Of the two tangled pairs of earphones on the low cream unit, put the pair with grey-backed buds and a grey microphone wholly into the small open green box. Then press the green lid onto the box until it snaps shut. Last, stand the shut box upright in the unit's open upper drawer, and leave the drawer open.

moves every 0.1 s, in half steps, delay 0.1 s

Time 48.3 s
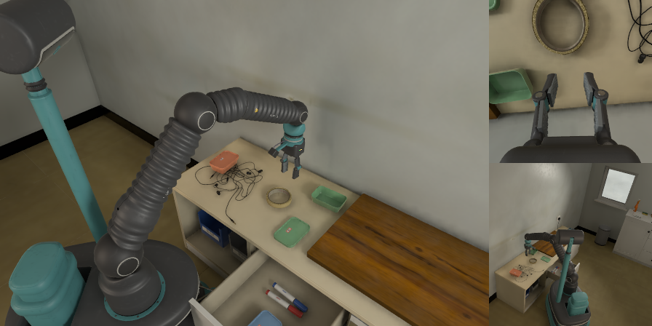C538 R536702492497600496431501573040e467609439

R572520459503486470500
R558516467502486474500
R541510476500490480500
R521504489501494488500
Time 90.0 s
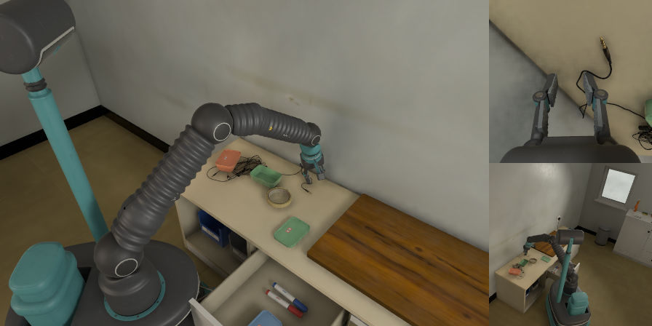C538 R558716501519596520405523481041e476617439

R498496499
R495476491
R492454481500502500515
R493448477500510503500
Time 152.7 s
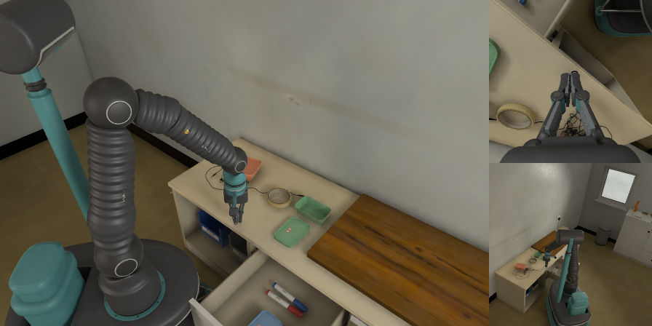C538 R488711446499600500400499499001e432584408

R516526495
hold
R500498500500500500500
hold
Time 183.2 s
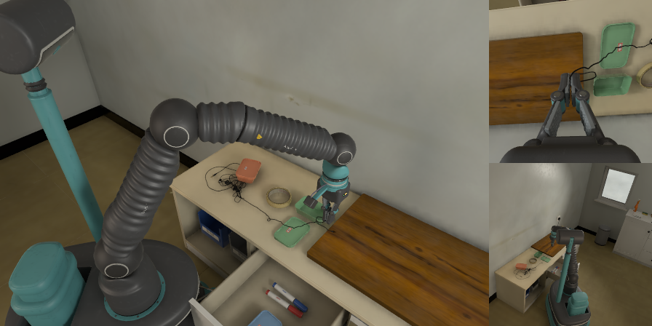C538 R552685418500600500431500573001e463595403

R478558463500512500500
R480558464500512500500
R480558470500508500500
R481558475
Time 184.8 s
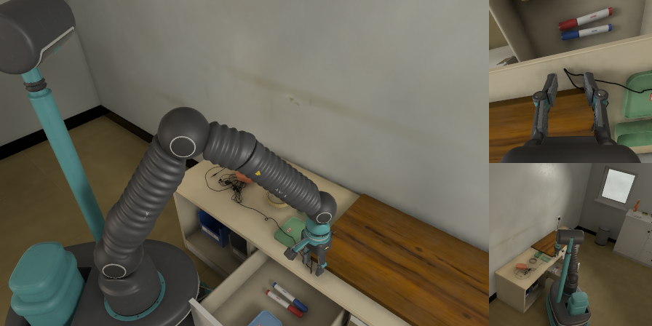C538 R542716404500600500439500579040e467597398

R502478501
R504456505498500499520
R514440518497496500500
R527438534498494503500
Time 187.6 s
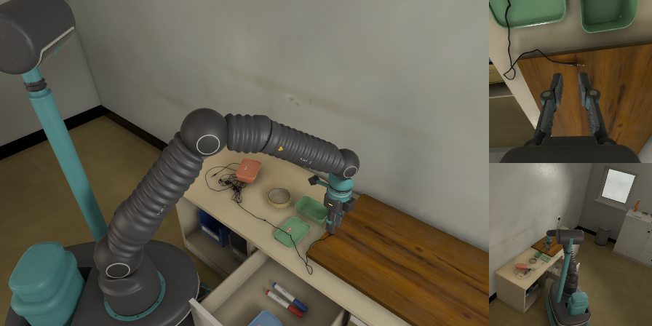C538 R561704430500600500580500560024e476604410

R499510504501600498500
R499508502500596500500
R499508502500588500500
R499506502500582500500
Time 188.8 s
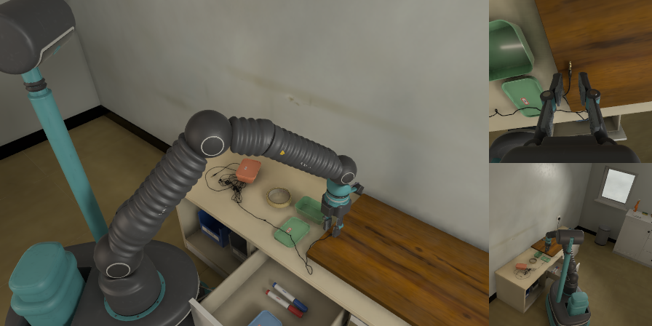C538 R560711432500600500560500420024e478606411

R500518500
hold
hold
hold
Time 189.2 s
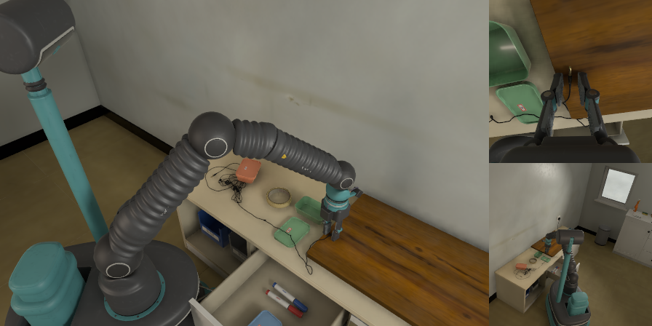C538 R560714432500600500560500420017e479608411

hold
hold
hold
R497486498
R496472495
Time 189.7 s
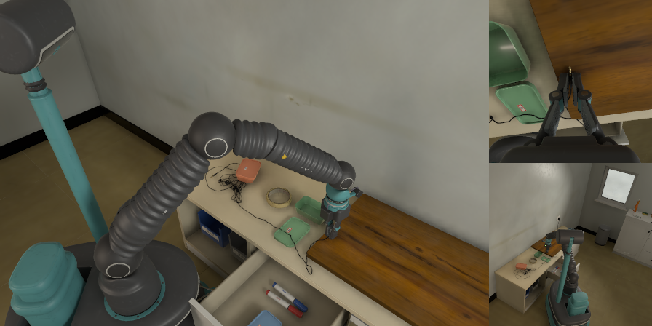C538 R560714432500600500560500420005e479608411

R496464495
R496468495500496500500
R496470492500474500500
R497472490500452500500
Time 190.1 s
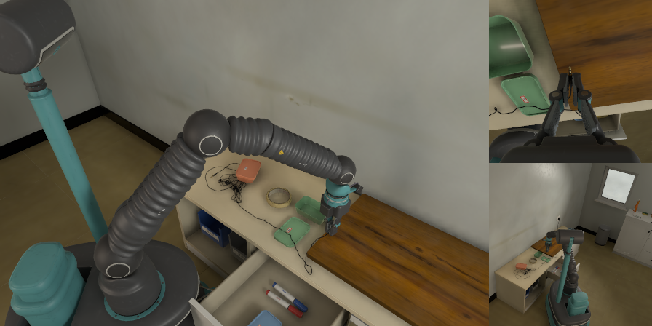C538 R559708431500600500561500421005e477605410

R494472488500442500500
R490472487500438500500
R487472487500434500500
R484474488500432500500
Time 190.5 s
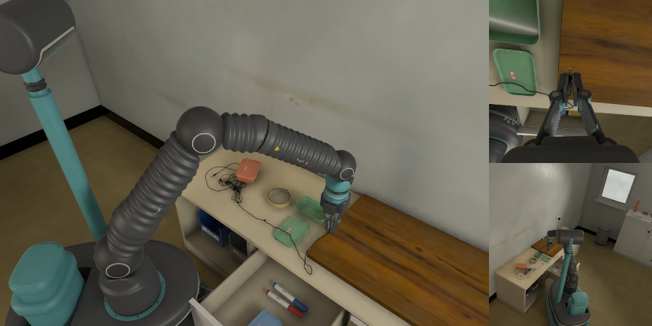C538 R558702429500600500587500450005e473602409

R481476485499428502500
R479472484499424502500
R478472483500418500500
R475472481500414500500
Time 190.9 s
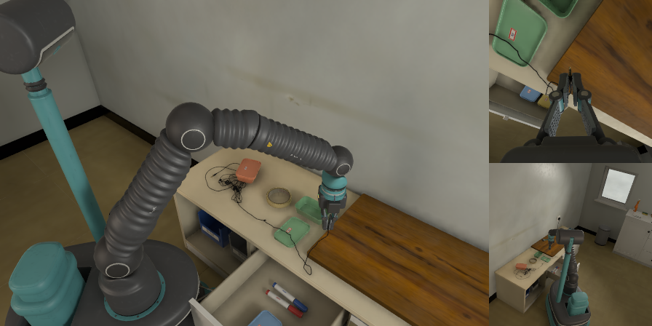C538 R554697426500600500600500500005e469599407

R471470478500410500500
R470468477499406502500
R470468477499400502500
R471470475499396502500
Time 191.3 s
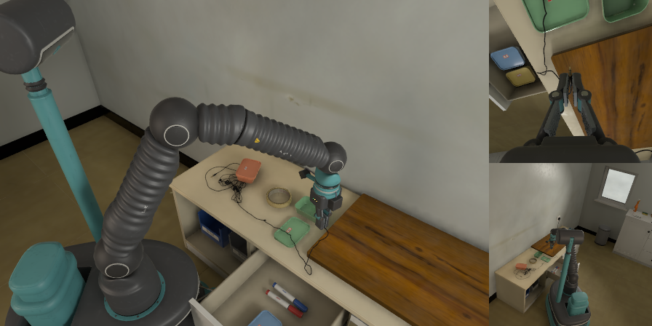C538 R549690421501600500579500561005e461594404

R473468469502394501500
R476466466502392501500
R482464464500390500500
R491464463498390499500
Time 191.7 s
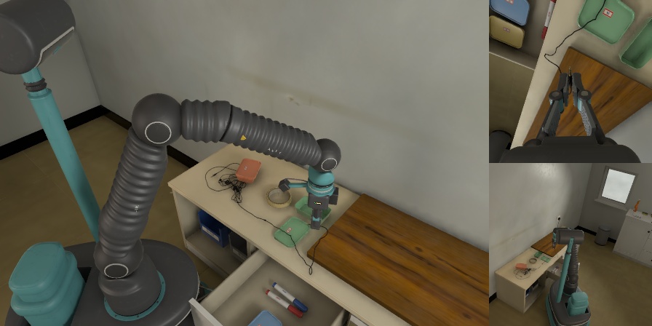C538 R543684415500600501515499599005e454590401

R499466459499390502500
R506466459499392502500
R512468461500394500500
R517470465500394500500
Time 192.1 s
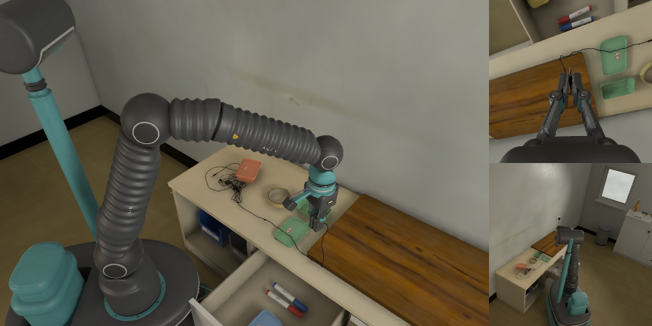C538 R542676407500600500440500580005e451589398

R524474465500398500500
R528478466500402500500
R530482468500406500500
R530484470498410499500
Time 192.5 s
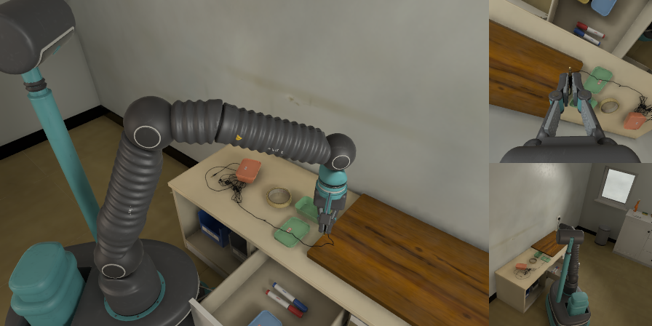C538 R547671399499600500402499518005e453590396

R529488475498416499500
R530492478500420500500
R529494482500426500500
R529498485500430500500
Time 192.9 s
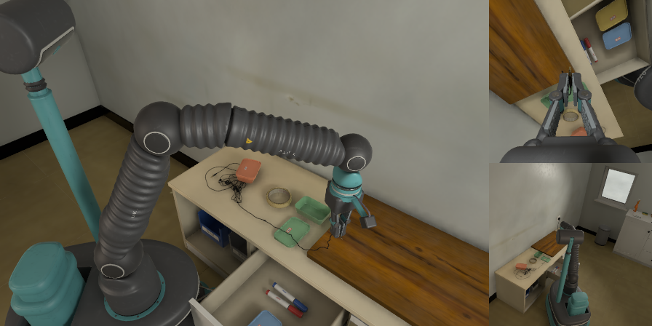C538 R553668394500600500410500457005e458592394

R531500486501432498500
R531504486500434500500
R529506489500438500500
R525508494500444500500
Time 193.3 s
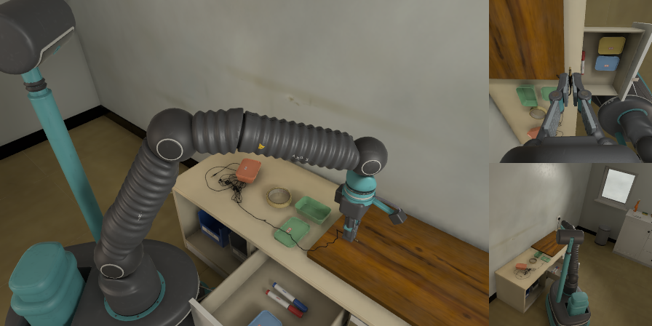C538 R559668391500600500441500419005e464595393

R515504497501464498500
hold
hold
R500500500
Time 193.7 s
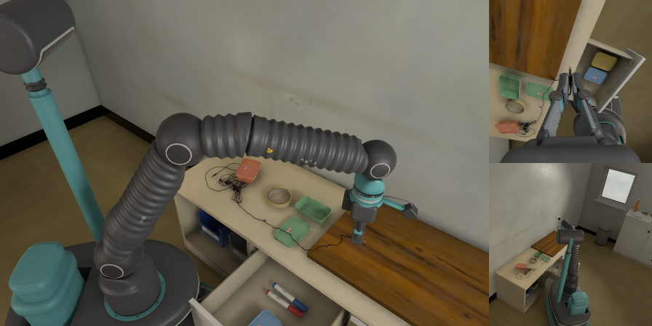C538 R563669390500600500465500406005e467597392

hold
hold
hold
hold
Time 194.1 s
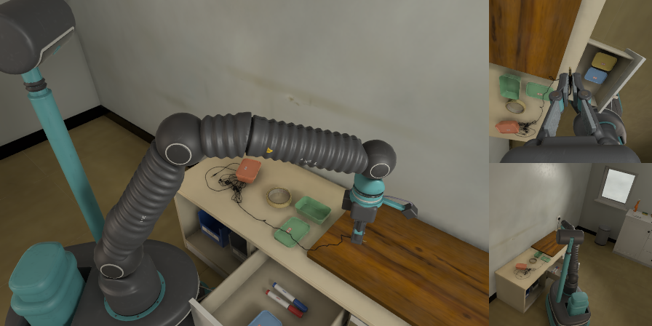C538 R563669390500600500465500406005e467597392

hold
hold
R501502498
R513518493500502500500
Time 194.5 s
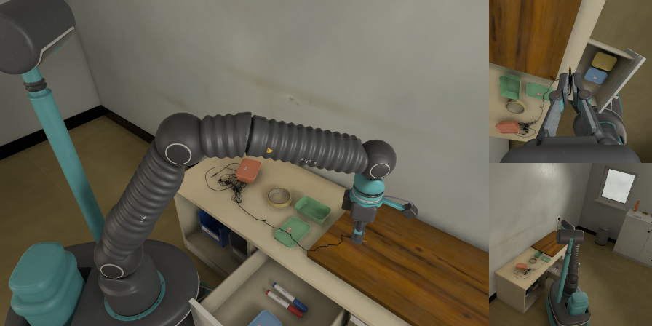C538 R563669390500600500464500407005e467597392

R527536488500506500500
R537550485500508500500
R541554483500508500500
R541556483500508500500
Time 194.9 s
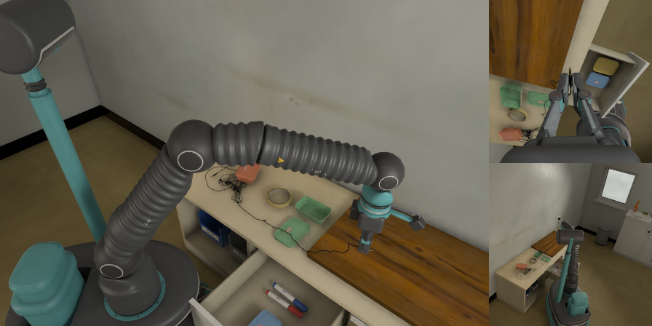C538 R569677387500600500461500408005e473601391

R541554483498508499500
R539552482498508499500
R539554482500508500500
R541554483501510498500
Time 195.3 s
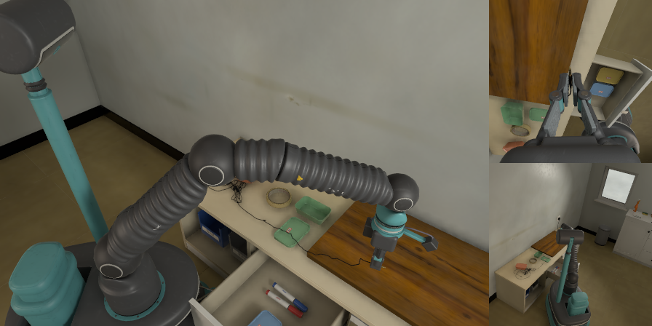C538 R577688383499600500455500411005e482608390

R541554483501510498500
R539554482498508499500
R539554482498508499500
R537548485500508500500
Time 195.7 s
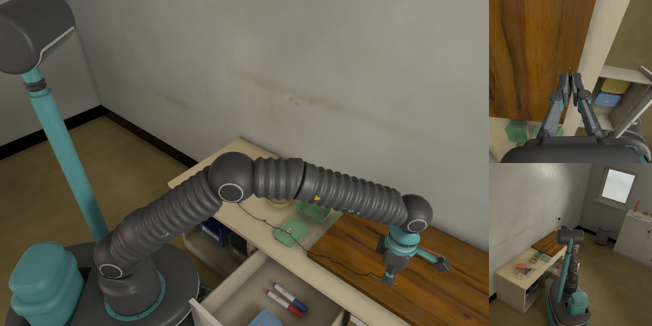C538 R586700380500600500450500414005e491618388

R530538488500506500500
R516522492
hold
hold
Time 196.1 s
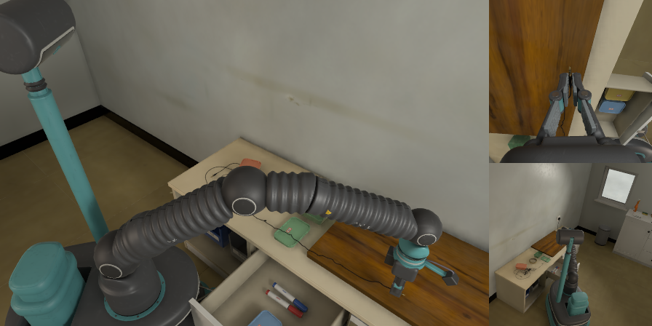C538 R591707377499600500447500416005e498626386

hold
R508514493
R515530487
R518540483
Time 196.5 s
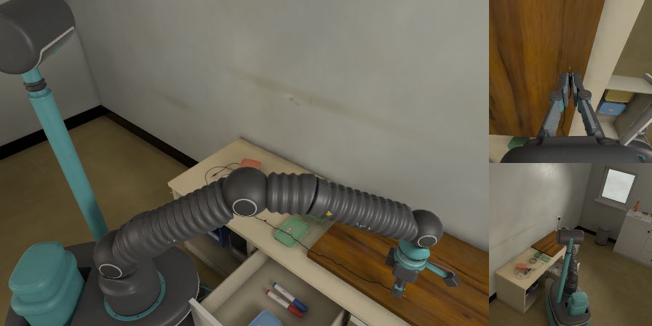C538 R592708377500600500447500415005e498627386

R515534487501502498524
R510520490
hold
hold
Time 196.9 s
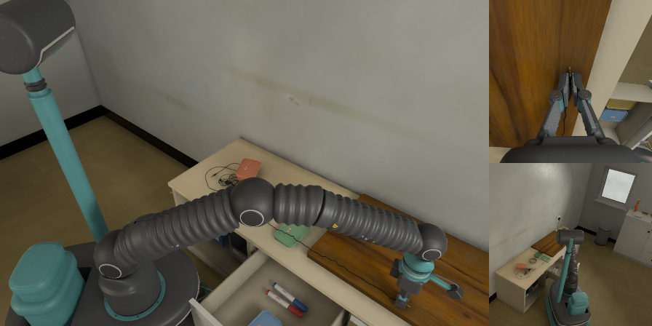C538 R595714374500600500446500416005e501633384

hold
hold
hold
hold
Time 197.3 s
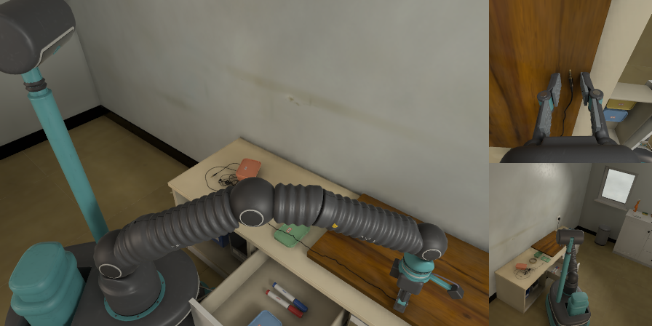C538 R595714374500600500446500416030e501633384

hold
hold
hold
R496480505
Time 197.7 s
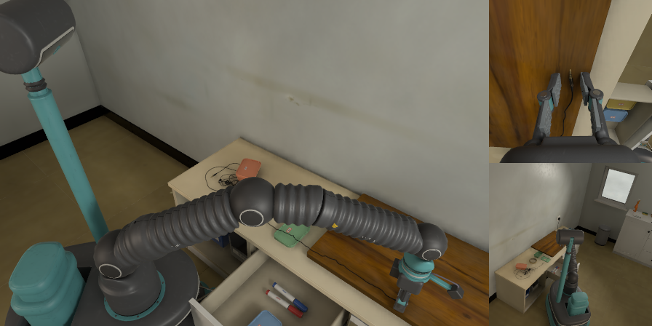C538 R595714374500600500446500416030e501633384

R492462507
R491454508
R489464511500502500490
R472474526500514500500
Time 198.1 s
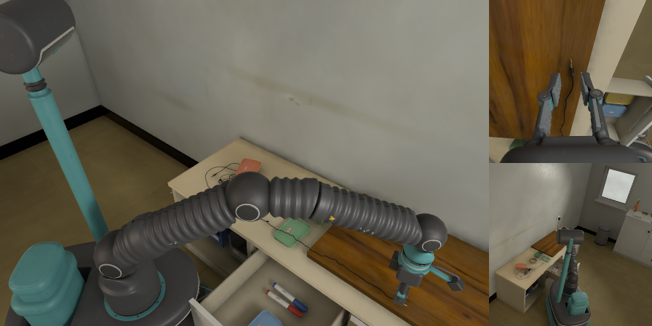C538 R593707376500600500446500416030e499629385

R454486540499526502500
R441490551499534502500
R436490557500538500500
R428490561500542500500
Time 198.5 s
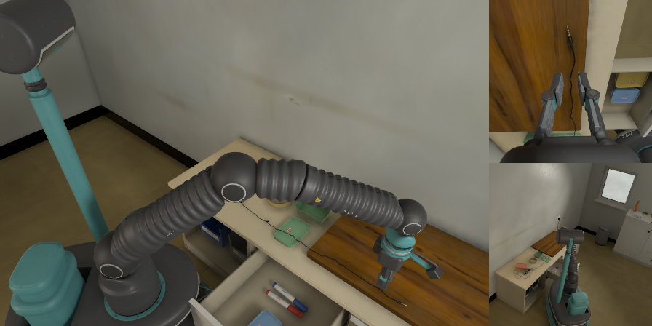C538 R583704384500600500430500428020e492619389

R422490569502546501500
R414490575502552501500
R408490581502556501500
R403492584500558500500
